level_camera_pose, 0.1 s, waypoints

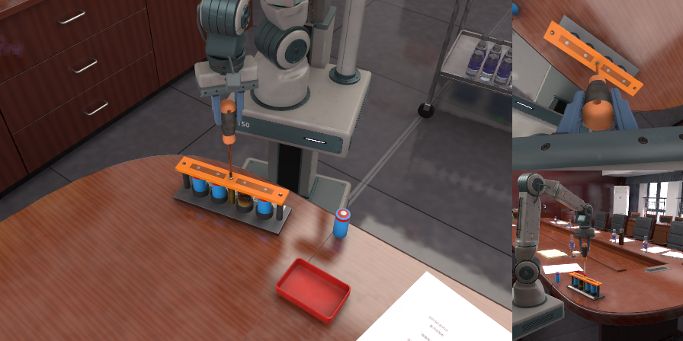R -54 650 802, -1 100 1, -96 -1 -27, 31. Camera 1682, 0 71 71, 100 0 0
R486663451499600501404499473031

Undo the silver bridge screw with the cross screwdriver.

R486664451499600501405499470022
